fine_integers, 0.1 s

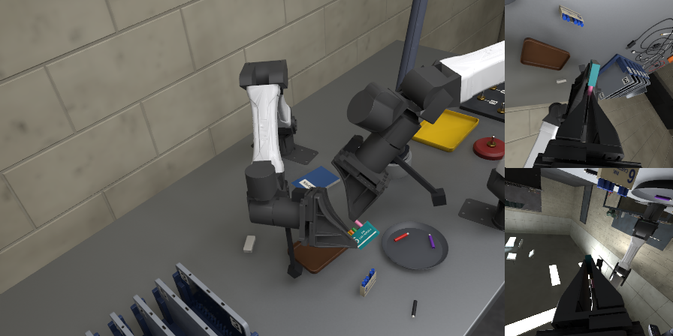R 394 91 139, -30 95 3, -88 -26 -40, 9. L 372 87 191, 49 -43 -76, 87 26 42, 6. Camera 909 357 792, -57 -54 -62, -59 79 -14
39430,9053,13878,-15047,6859,11382,938,37192,8717,19114,15785,18490,-129,591

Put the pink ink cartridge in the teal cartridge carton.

39418,9049,13876,-15053,6859,11394,705,37238,9253,18346,15796,18425,-87,305
